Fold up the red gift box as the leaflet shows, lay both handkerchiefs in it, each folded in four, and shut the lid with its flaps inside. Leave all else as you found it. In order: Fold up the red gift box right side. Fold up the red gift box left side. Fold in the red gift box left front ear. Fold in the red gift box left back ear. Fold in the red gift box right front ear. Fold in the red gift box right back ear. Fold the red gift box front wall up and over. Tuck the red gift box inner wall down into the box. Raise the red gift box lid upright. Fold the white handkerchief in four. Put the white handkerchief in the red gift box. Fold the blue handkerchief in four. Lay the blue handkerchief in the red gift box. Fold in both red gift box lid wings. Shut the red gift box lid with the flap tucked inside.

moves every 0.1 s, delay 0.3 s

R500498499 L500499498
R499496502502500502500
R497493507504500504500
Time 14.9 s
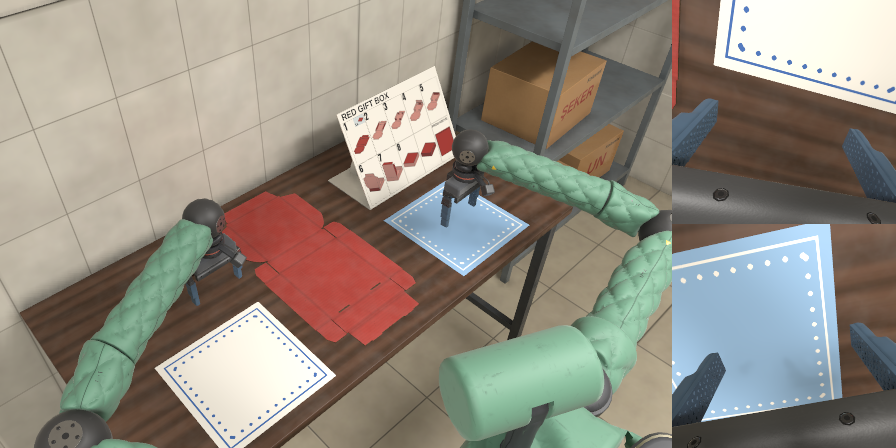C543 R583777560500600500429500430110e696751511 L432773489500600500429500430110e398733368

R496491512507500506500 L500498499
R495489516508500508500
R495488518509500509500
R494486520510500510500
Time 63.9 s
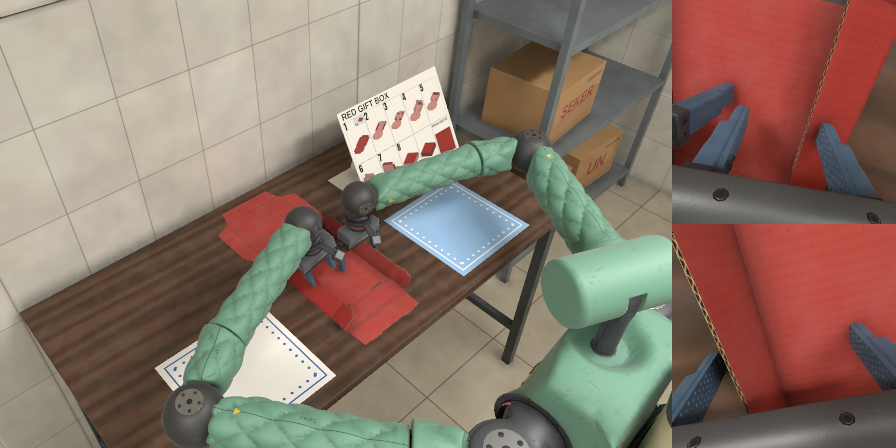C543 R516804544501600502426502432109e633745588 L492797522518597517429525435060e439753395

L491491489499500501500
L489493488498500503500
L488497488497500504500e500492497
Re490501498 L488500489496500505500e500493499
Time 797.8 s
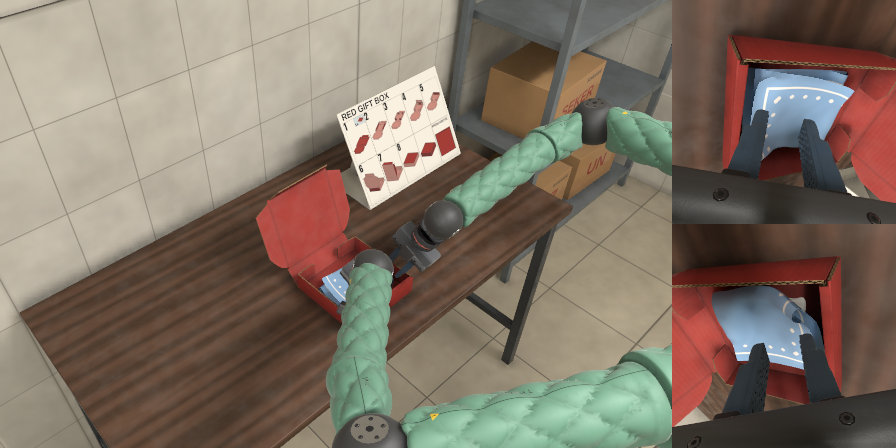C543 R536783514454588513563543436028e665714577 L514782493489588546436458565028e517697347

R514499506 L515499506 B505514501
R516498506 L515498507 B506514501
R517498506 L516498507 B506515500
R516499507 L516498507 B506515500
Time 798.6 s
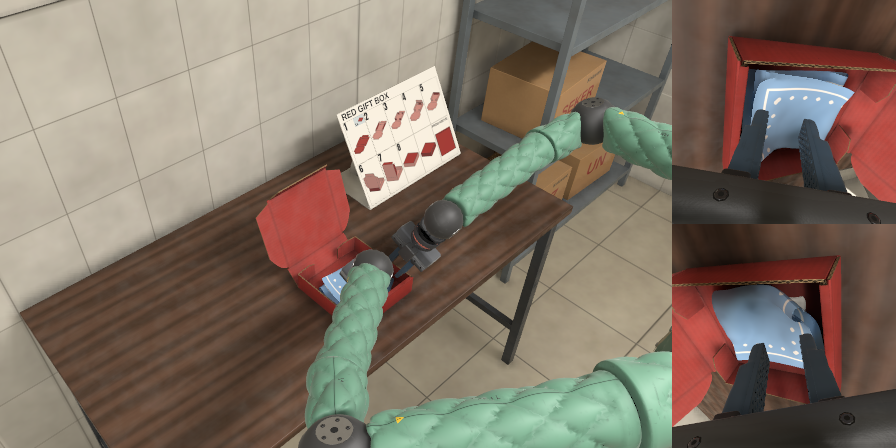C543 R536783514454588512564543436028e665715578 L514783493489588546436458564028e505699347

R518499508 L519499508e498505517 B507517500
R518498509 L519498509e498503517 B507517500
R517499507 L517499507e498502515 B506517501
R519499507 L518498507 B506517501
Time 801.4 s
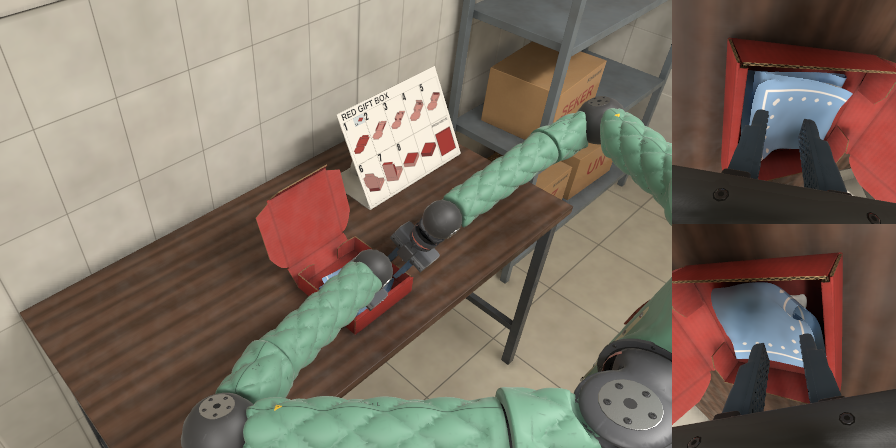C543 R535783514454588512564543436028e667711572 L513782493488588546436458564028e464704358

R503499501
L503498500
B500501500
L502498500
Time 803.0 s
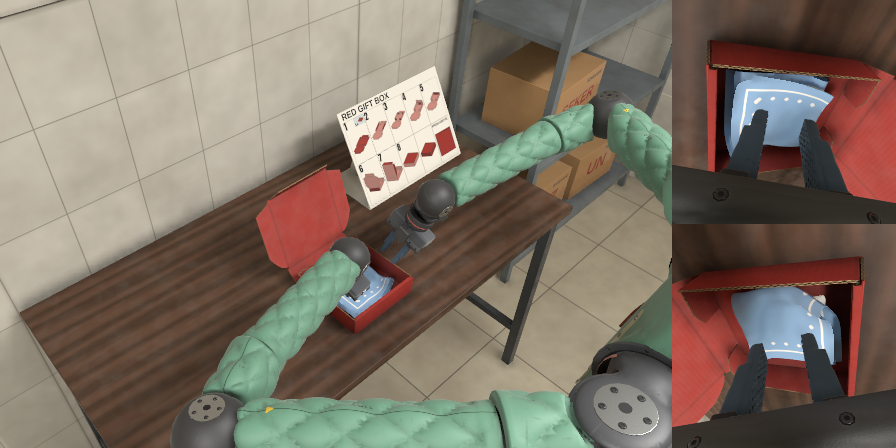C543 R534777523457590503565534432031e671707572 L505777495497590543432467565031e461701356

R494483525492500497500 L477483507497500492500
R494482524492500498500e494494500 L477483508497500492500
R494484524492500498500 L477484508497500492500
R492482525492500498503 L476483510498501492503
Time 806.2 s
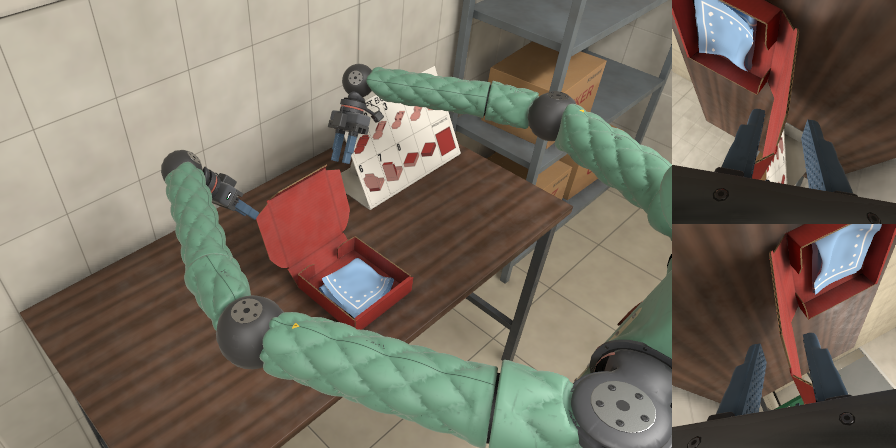C543 R503750581478577441566467433034e634703565 L449750529559578521434532567034e471700401

hold
R500502496499501499496 L505502501499501499496
R498506494499501499490 L509506504499501498490
R497511491499501499500 L512511505499501499500
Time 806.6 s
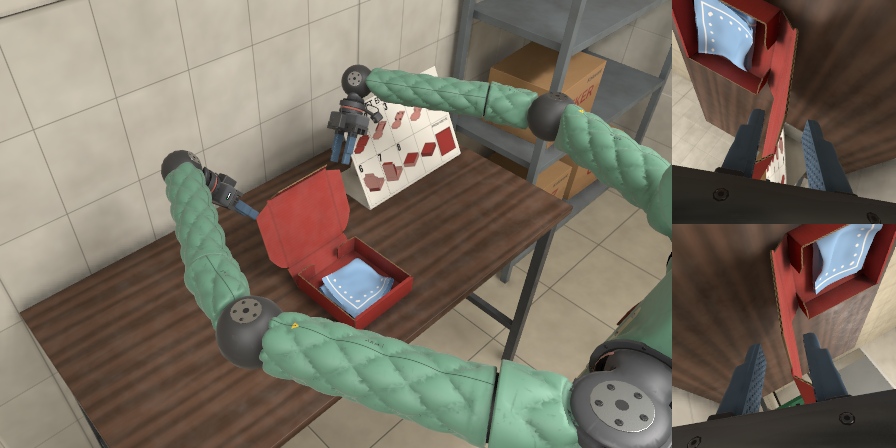C543 R503750581478577441566467433034e634703565 L449750529559578521434532567034e471700401

R497513489500500499494e483508492 L511513503500500500485
R497513487500500500500 L512512502500500500500e509510516
R496510488500500500497 L511511501500500500497e509509516
R498509489500500500500 L510509501e509508518
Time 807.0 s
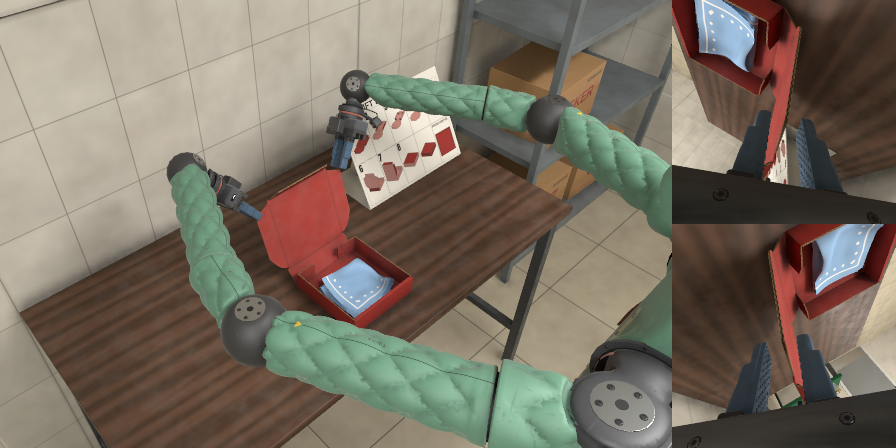C543 R502754579478577440565465432019e633705564 L453754531561577519435534568019e472702403

R498507491500500500497 L508508501500500500497
R499504495 L505504501
R499502497 L503502500
hold
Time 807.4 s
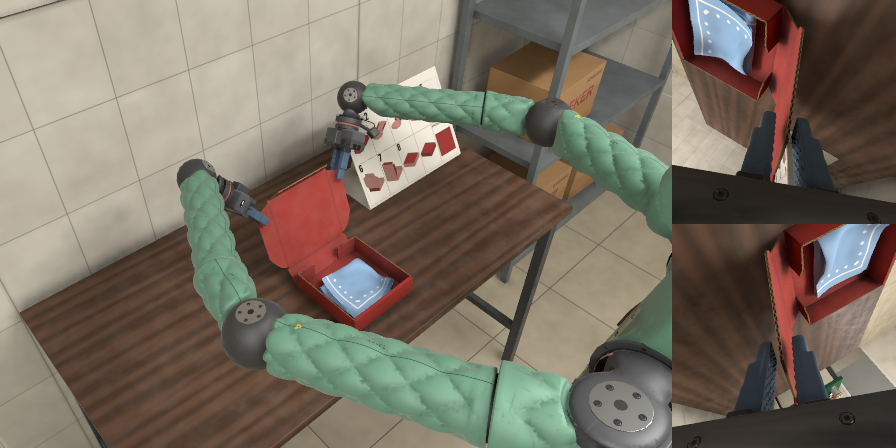C543 R500759574479577440565465432013e633707564 L457759532561577519435535568013e472704403

hold
hold
hold
hold
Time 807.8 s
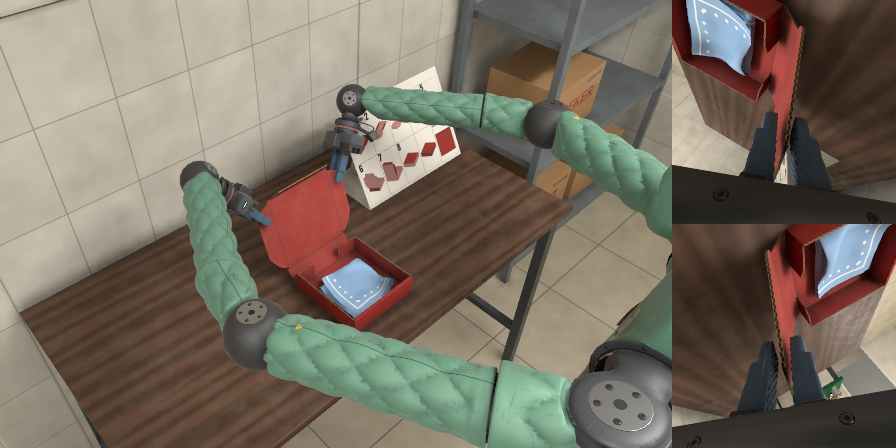C543 R500760574478577440565465432013e633708564 L458760533561577519435535568013e472705403

R502497498
hold
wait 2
R501499499500500500487 L501498498500500500487
hold
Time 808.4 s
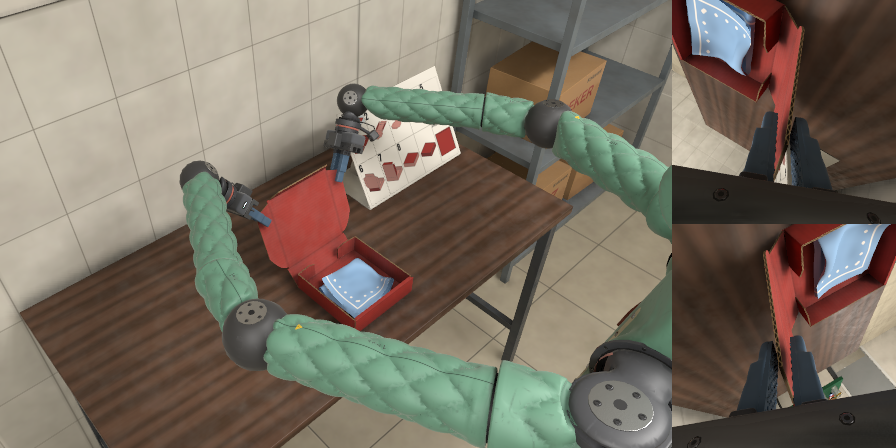C543 R500760573478577440565465432013e633708564 L458760533561577520435535568013e472705403

hold
hold
hold
hold
hold
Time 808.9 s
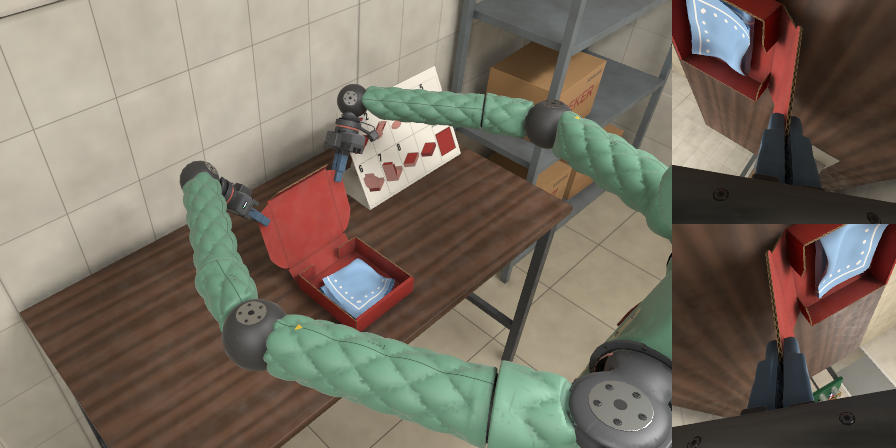C543 R500760574478577440565465432002e633708564 L458760533561577519435535568002e472705403

R502497497501502501500 L502498498500498501500
R503496496502503501500 L504497496501497502500
R504495495503504501500 L505496495501496503500
R504495494504505501500 L505496494501495504500
R504496494504507501500 L505496495501494504500
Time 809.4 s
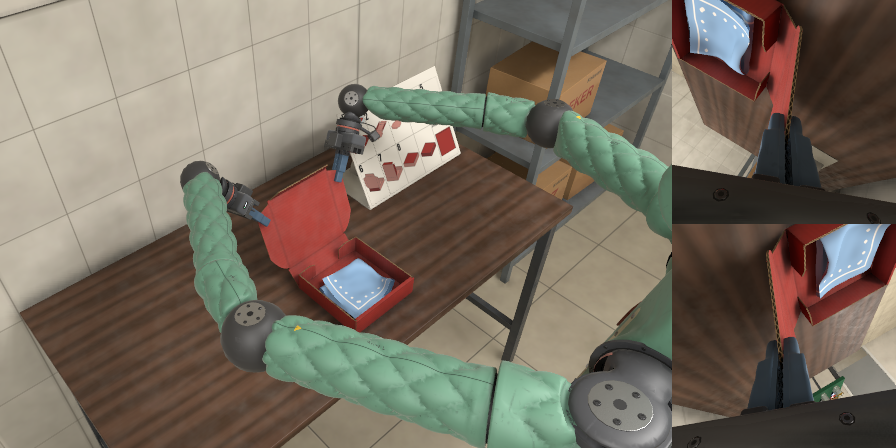C543 R501760573477577441564466431002e634708564 L458760533560577520434534566002e472705402

R504496494504507501500 L505496494501493504500
R505495494504507501500 L506496494501493504500
R506495493504507501500 L506496494501492504500
R506495492504508501500e508496502 L507495493501492504500
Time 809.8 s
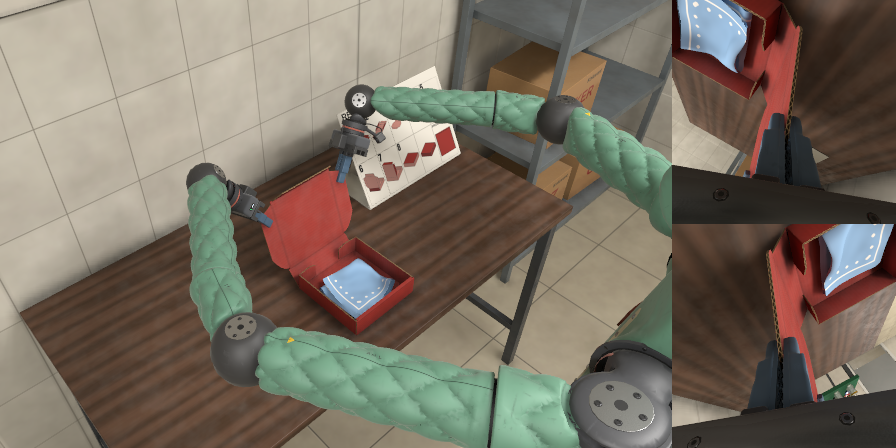C543 R502759571472580447559471425002e641707567 L460759531554580526427529562002e469704395

R506495492504509502500 L508495493502491505500
R506495491505510502500 L508495492502491505500e497496489
R507496491505510502500 L508496492502490505500e497495489
R507496491504511502500 L508496493502489505500e497493491
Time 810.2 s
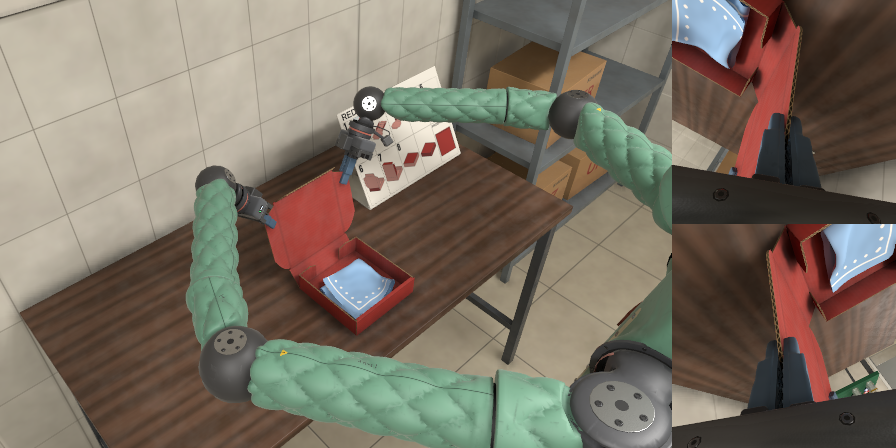C543 R505758569465582455551477417002e648704569 L462758528546582533419524554002e466702387

R507497491504511501500 L509497493502489504500
R506495491504511502500 L508496493502489504500
R507496490505512502500 L509497492502489505500
R507496490505512503500 L509497492503488505500
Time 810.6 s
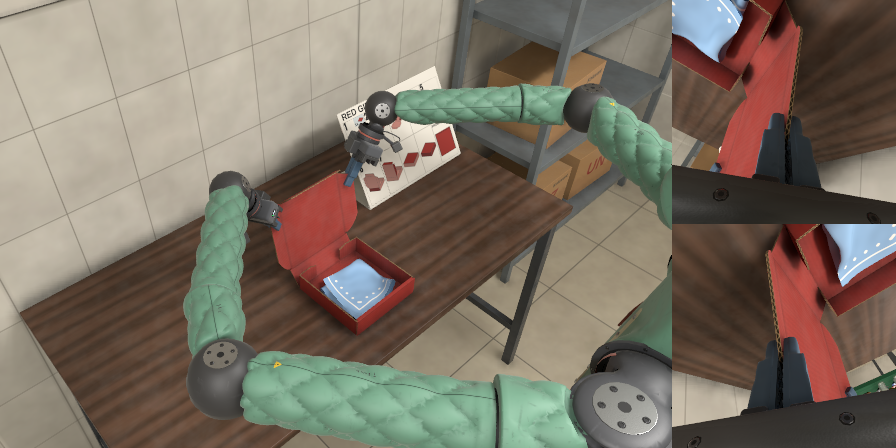C543 R507757566457584466540484410002e657701571 L465757525535584541411516543002e464698377

R507496490505512503500 L510497492503488505500
R506497490504512502500e502493500 L509497492502488504500
R506498490503513502500e502492501 L509498493502487504500
R506498490504513503500 L509498493503487504500
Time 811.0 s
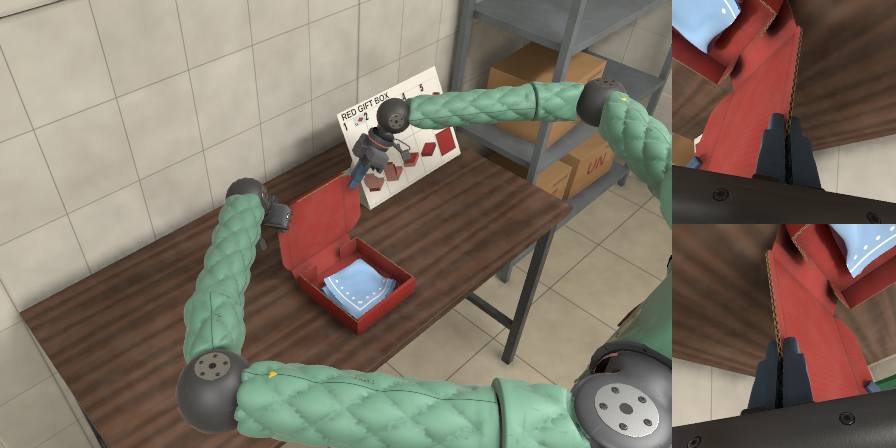C543 R510756562450584479525492404002e664698572 L468756522523584549405509529002e462694369

R507500489504513503500 L510501493503487504500
R506496490503513503500 L509496493503487504500e500491500
R506498490503513503500 L510498493503487503500e500494501
R506498490503513503500 L510499493503487503500e500498501
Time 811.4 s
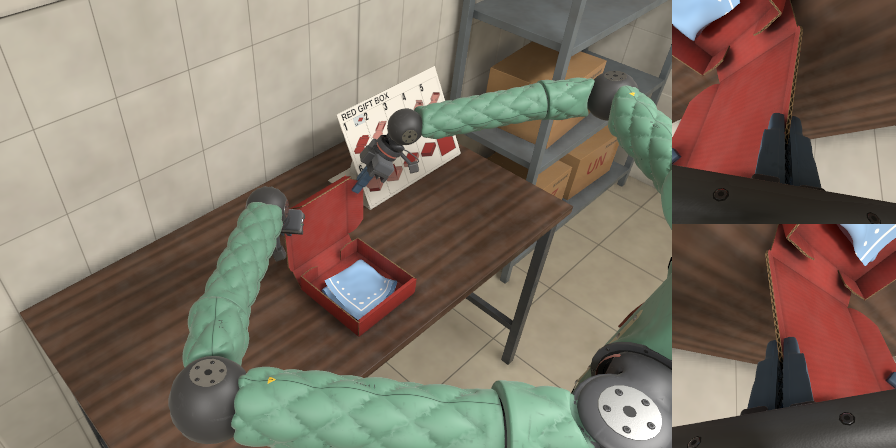C543 R513755559444583494508498400002e669694573 L472756519509583556401503512002e461690364

R506499489503513504500 L509500493503487503500e500503503
R505500489503513504500 L509501494504487503500e501505504
R505499490503513504500 L509500494504487503500
R506501490503513504500 L510502493504487503500
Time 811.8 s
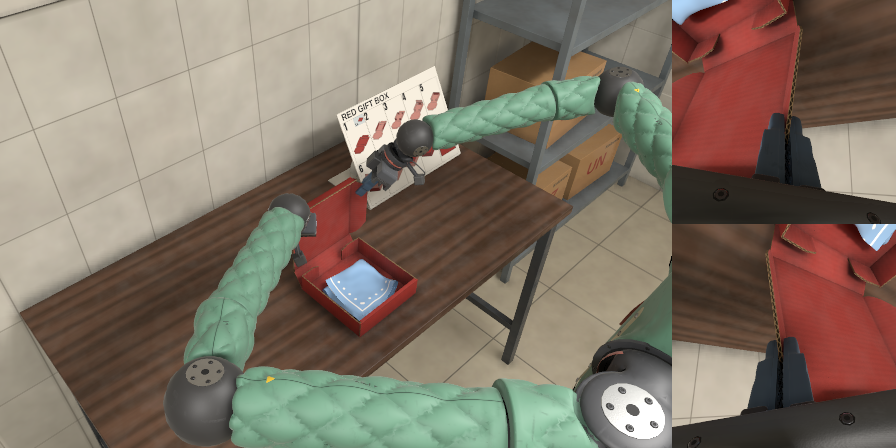C543 R516755555441580508490502401002e672692573 L476755517494580560400498493002e461686361

R505497491503512505500 L509498495504488503500
R505500490502512505500 L509500494504488503500
R505501490502512505500 L509501494504488502500
R505501490502512505500e490510499 L509501494505488502500
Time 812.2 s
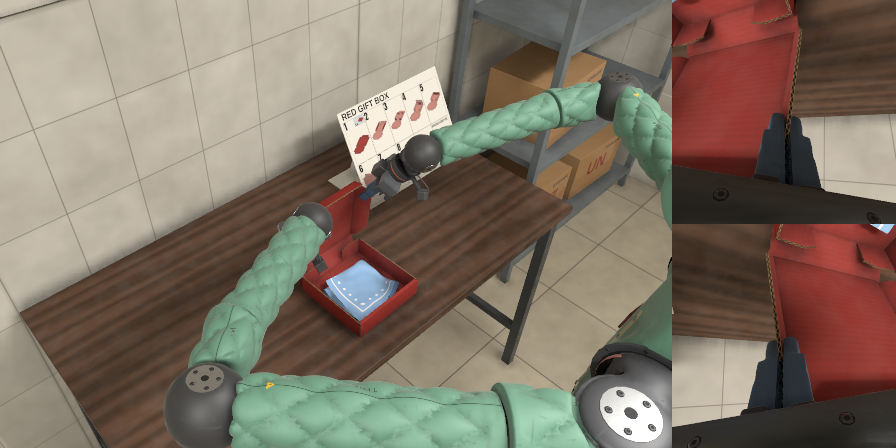C543 R518755551439576523472506404002e672695573 L479755514480576562403495475002e461687359

R504501490502512505500 L509502495505488502500
R504501491502511505500 L508502495505489502500
R504501491502510505500 L508502495504490502500
R504501491501510505500 L508501496504490501500e501512510
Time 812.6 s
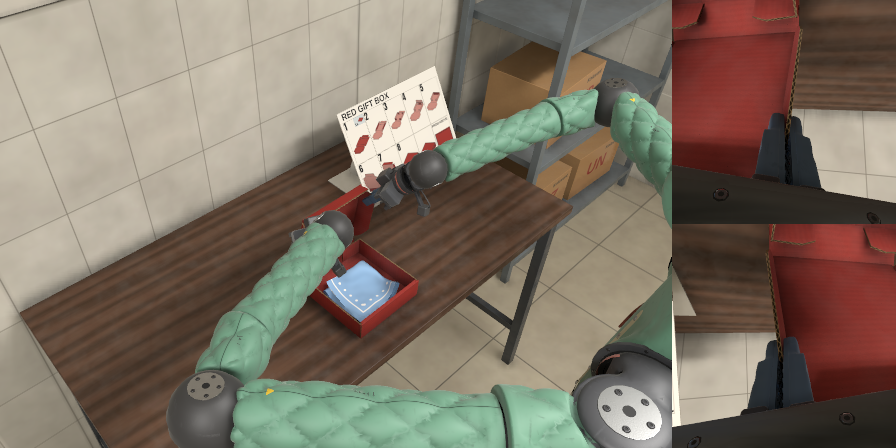C543 R520756548439571535455506411002e671699573 L483756512467571562409494458002e461692359

R504501492501510505500 L508501496505490501500e502512512
R504501492502509505500 L508501496505491502500e502511512
R504501492502508505500 L507502496505491502500e502514511
R503501492501508504500 L507502496504492501500
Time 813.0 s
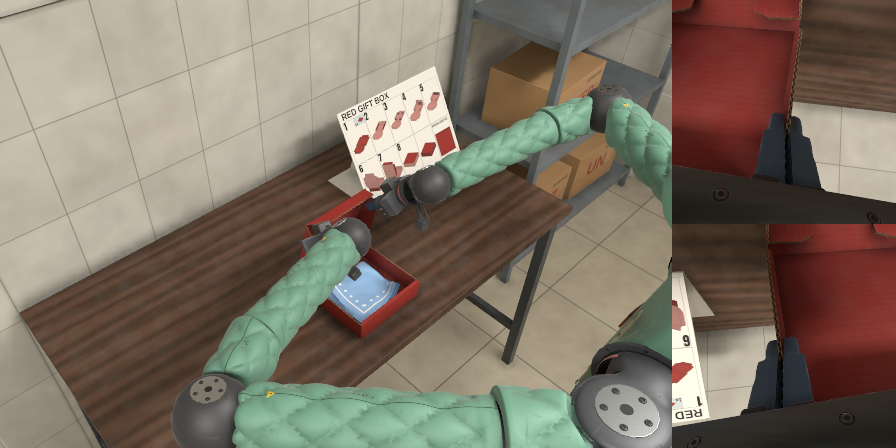C543 R522756545441566546442504419002e668703572 L486756510456566561417496445002e461697361

R503500493501508504500 L507501496504493501500
R503501493501507505500 L507501496504493501500
R503501493501506505500 L507502496505493501500
R503500494501506504500 L506501497504494501500
